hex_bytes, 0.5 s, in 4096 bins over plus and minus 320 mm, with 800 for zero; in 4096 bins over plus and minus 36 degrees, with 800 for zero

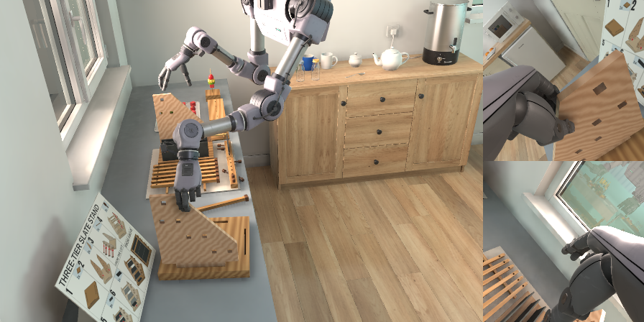R -318 687 1866, -8 100 -2, -90 -8 -42, 96, tips 15 -12 123, 26 105 124, 5 106 125, -16 106 122, -40 102 103. L -217 804 1143, 0 100 0, 6 0 100, 5, tips 15 -38 124, 21 -58 125, 5 -58 125, -12 -43 55, -28 -40 50. Base. Camera 1083, -3 50 87, 100 6 0

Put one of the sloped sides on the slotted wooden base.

800800800800800800000800800800800800800800800800800800800800800800805802824800800800FFF800800800800800800800800800800800800800800800800800800
